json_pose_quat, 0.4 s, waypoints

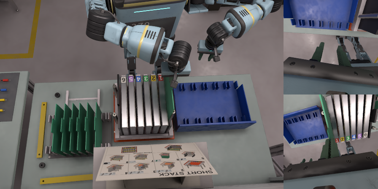R 450 30 1226, 0 0 -100, -11 -99 0, 3. L 299 252 1100, 0 0 -100, -27 -96 0, 39. Base. Camera 845 -177 2119, -36 7 -93, 16 99 1
{"right": {"position": [0.450, 0.030, 1.226], "rotation": [0.002, -0.999, 0.053, -0.002], "gripper": 0.003}, "left": {"position": [0.299, 0.252, 1.100], "rotation": [0.002, -0.991, 0.137, -0.001], "gripper": 0.039}, "base": [0.000, 0.000, 0.000]}

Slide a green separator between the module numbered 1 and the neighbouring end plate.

{"right": {"position": [0.451, 0.030, 1.091], "rotation": [0.001, -0.999, 0.053, -0.001], "gripper": 0.000}}
